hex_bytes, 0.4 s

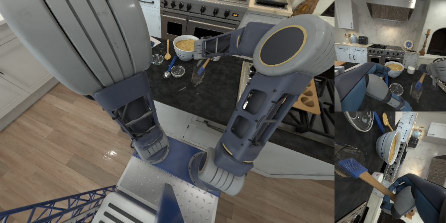R 265 422 604, 77 61 18, -22 0 98, 6, tips 15 26 90, 15 50 92, 6 38 53, -9 36 47. L -71 312 479, 84 54 6, 1 10 -100, 81, tips 13 10 103, 18 -89 104, 3 -89 105, -11 -90 102. Camera 620, 0 88 48, 100 0 0

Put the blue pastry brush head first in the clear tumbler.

9A48219647EA7E87E7FFF800800800800800800800800800800800800800800800800800800000800800800800800800800800800800800800
